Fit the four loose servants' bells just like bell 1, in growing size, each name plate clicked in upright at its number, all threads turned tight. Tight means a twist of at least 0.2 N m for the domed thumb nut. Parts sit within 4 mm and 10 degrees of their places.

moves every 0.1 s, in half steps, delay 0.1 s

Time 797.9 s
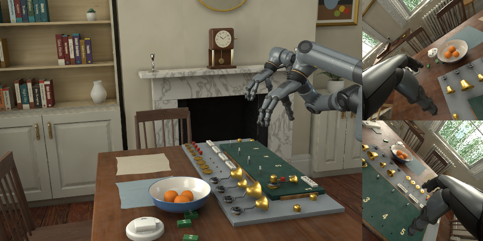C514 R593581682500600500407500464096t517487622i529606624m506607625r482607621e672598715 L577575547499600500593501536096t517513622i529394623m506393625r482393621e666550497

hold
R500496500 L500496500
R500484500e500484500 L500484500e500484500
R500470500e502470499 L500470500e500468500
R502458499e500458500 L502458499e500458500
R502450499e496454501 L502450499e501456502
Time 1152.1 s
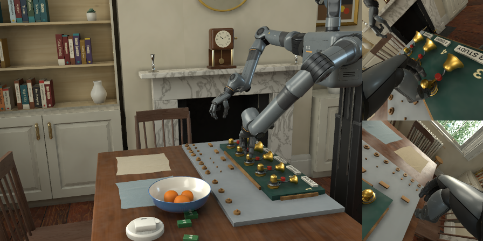C514 R550618746501600500402501480031t517523623i526571625m506571624r487540567e621512799 L574641647500600499515499401031t517477623i526430624m506430624r487460566e621537580

L501498502501396502500
L501498504501396502500e491474504
L501500502500396500500
L502502499498398501500e479504522
L502502499496398501500
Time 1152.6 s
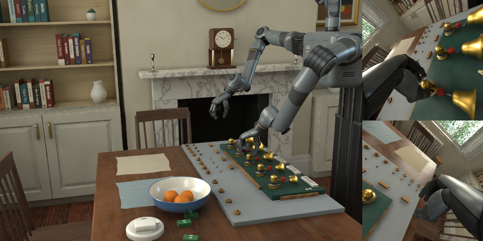C514 R550618746501600500402501480031t517523623i526571625m506571624r487540567e621512799 L573641647500600500591500458031t517477623i526430624m506430624r487460566e623531577

L502500499498396501500e478540535
L502500499498396501500
L501502502496398501500e478556549
L502504501498398499500
L501506502498398499500e486560555
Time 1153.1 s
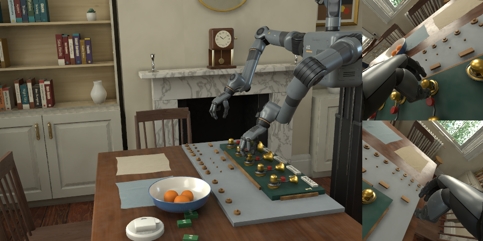C514 R550618746501600500402501480031t517523623i526571625m506571624r487540567e621512799 L573641647499600499586501551031t517477623i526430624m506430624r487460566e617541587

L502506501498408499500
L503504503498426499500
L502504501498458501500
L500502500498486501500
L500500500
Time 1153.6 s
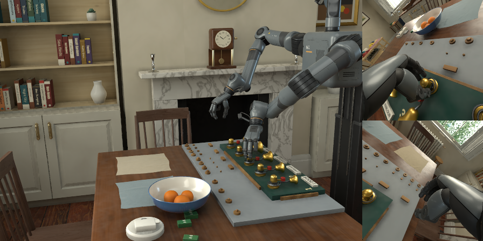C514 R550618746501600500402501480031t517523623i526571625m506571624r487540567e621512799 L574642647500600498538502593031t517477623i526430624m506430624r487460566e616554597

hold
Lt500498500i500502500m500502500
L500500500500502500500t500496500i500504500m500504500
hold
Lt500497500i500504500m500504500
L500500500500502500500t500497500i500499500m500504500
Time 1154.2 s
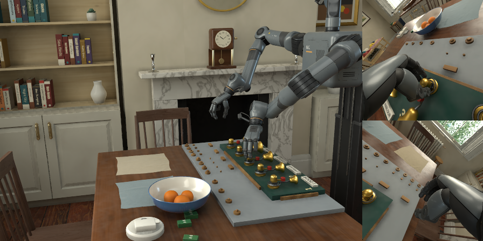C514 R550618746501600500402501480031t517523623i526571625m506571624r487540567e621512799 L574642647500600498538502592025t517474623i525432625m506433624r487460566e616555598

L500500500500506500500i500499500m500504500
L500500500500514500500t500502500m500502500e497488495
L500500500500534500500t500493499i500505499m500503499r500500499
L500500500500558500500t501485496i499509498m500506497r500500497
L500500500500584500500t502478493i499512497m500509496e504452460
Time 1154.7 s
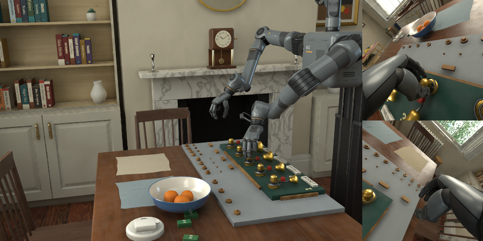C514 R550619746501600500402501480031t517523623i526571625m506571624r487540567e621512799 L574642647500600497550502586022t517473623i525433624m506436624r487460566e615552596

L500498500502602499500t502479493i499511497m500510496r500500497
L500498500502610499500t502478493i499511497m500510496r500500497e515436446
L500498500502612501500r500500497e516436452
L500498500502612499500t502478492r500500497
L501498502502612499500r500500497e520456466
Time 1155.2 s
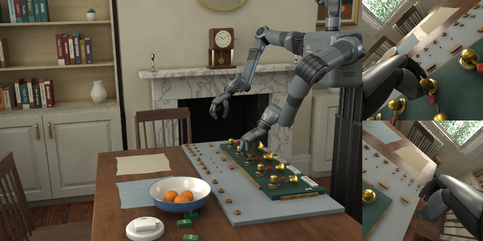C514 R550618745501600500402501480031t517523623i526571625m506571624r487540567e621512799 L574642647499600498599501511018t517470623i525435624m506437624r487460561e618537584

L501498502502612499500
L501498502502612499500
L501498502502612499500r500499498
L500498500499610498500
L500498500499610498500
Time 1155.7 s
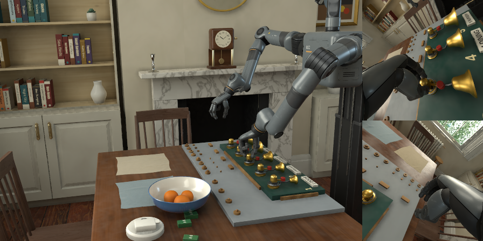C514 R550618745501600500402501480031t517523623i526571625m506571624r487540567e621512799 L573643647498600498558499418018t517470623i525435624m506437624r487460558e624534576

L500498500501610498500r500498499
L501498502501612498500
L502498501501612498500
L502498501499610498500
L502498501500610500500
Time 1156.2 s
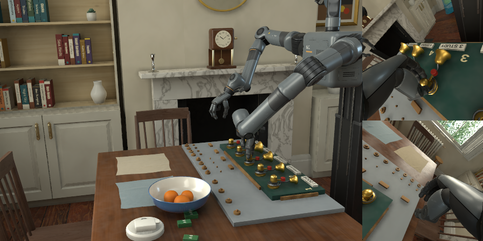C514 R550618746501600500402501480031t517523623i526571625m506571624r487540567e621512799 L573643647498600499457499410018t517470623i525435624m506437624r486457556e616541588

L502498501500612500500
L502498501498610501500
L502498501498598499500t502481494i499510497m500509496
L502498501498578499500t503479492i499512496m500510495
L502498499500546500500
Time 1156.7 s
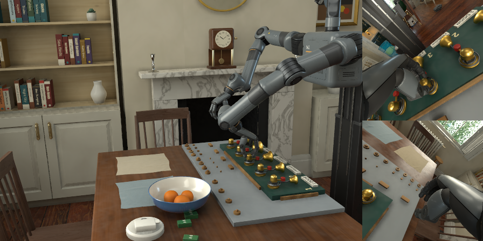C514 R549619746501600500402501480031t517523623i526571625m506571624r487540567e621512799 L572643647499600500401499489018t517470623i525435624m506437624r486457556e606544612

Lt502482494i499510497m500509497
Lt501484495i499508498m500507498
L502498499t501485495
Lt501482494i499509497m500508496
Lt501489497i500506498m500505498
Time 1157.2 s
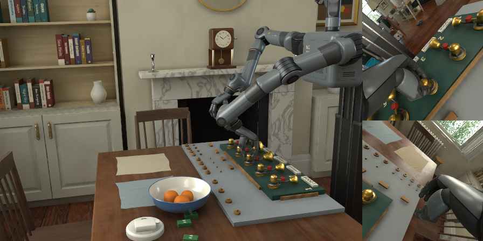C514 R550619746501600500402501480031t517523623i526571625m506571624r487540567e621512799 L572643647499600500400499510018t517471623i525435624m506437624r486457556e605543616

L502498499498498501500t500499500i500501500m500501500
L502496499500486500500t500501500i500499500m500499500
L502494499500468500500t500501500i500498500m500498500
L502494499500444500500t500501500i500498500m500498500
L502496499500418500500t500502500i500497500m500497500e515494440
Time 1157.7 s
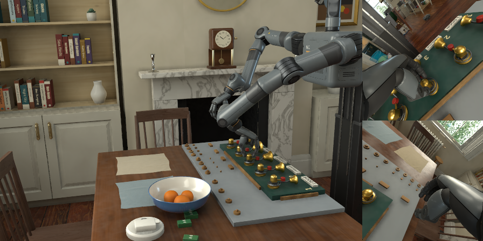C514 R550619746501600500402501480031t517523623i526571625m506571624r487540567e621512799 L573642648499600499400499492023t517473623i525433624m506435624r486457556e605543614

L501498498500402500500t500503500i500497500m500496500
L501498498500398500500t501503499i500498500m500497500
L501500498502396501500t500502500m500497500r500501504
L502500499502396501500i500499500r500501505
L502498499500396500500r500501505
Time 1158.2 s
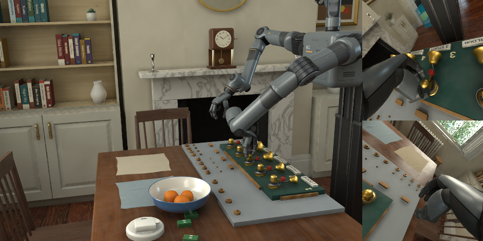C514 R550619746501600500402501480031t517523623i526571625m506571624r487540567e621512799 L573642647499600499447498415030t517477623i526431624m506431624r487458558e613541593

L502498499500396500500m500499500r500501505
L501498502502396501500r500501505
L502500501502396501500r500501504
L502500501501396502500
L501498504501396502500r500500501
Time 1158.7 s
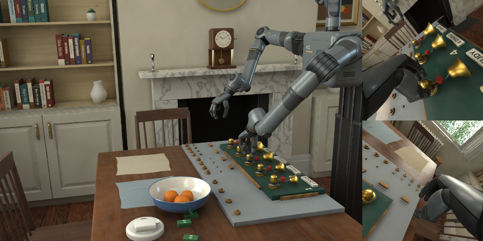C514 R550618746501600500402501480031t517523623i526571625m506571624r487540567e621512799 L574642647500600499541499409031t517477623i526430624m506429624r487460566e625537576

L499498504501396502500r500500501e473462522
L499500502500396500500
L501502498498396501500e486522518
L501502498496396501500
L503502497498396499500
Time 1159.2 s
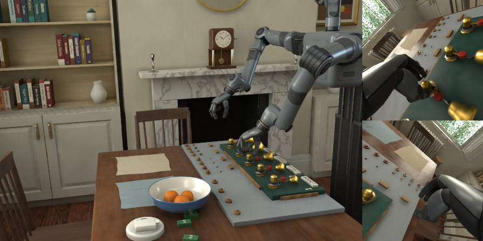C514 R550619746501600500402501480031t517523623i526571625m506571624r487540567e621512799 L573641647499600499599501484031t517477623i526430624m506429624r487460567e620531580

L502500499498396501500e480552542
L502502501498396501500
L501504502498398499500e484562556
L501508502498404499500
L501506502498414499500e492550550
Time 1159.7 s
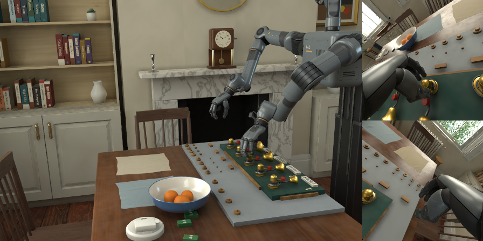C514 R550619746501600500402501480031t517523623i526571625m506571624r487540567e621512799 L573641647500600499569501572031t517477623i526430624m506429624r487460567e616546591

L502504501498438499500
L502502501498470501500
L502500501498492501500
hold
hold
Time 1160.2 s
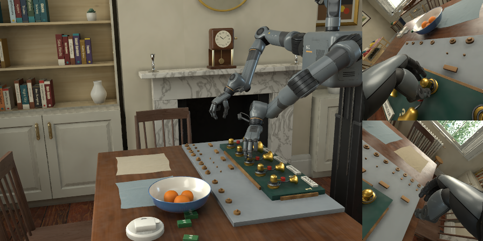C514 R550618746501600500402501480031t517523623i526571625m506571624r487540567e621512799 L574642647500600498538502593031t517477623i526430624m506429624r487460567e615554598

Lt500496500i500504500m500505500
hold
L500500500500502500500t500496500i500504500m500505500
Lt500496500m500505500
L500500500500506500500i500499500m500505500
L500500500500514500500t500501500i500501500m500501500
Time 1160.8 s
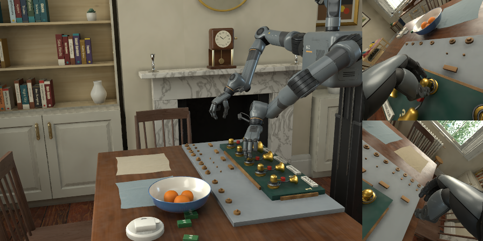C514 R550618746501600500402501480031t517523623i526571625m506571624r487540567e621512799 L574642647500600498539502592023t517473623i525433625m506435625r487460567e615554598

L500500500500534500500t501492498i500505499m500504498r500500499
L500500500500558500500t501484495i499509498m500507496r500500497e499464471
L500500500502584499500t501487496i499507498m500506497
L500500500502602499500t501486496i499507498m500507497r500500497e510442450
L500498500500610500500t501484495i499508498m500508497r500500497
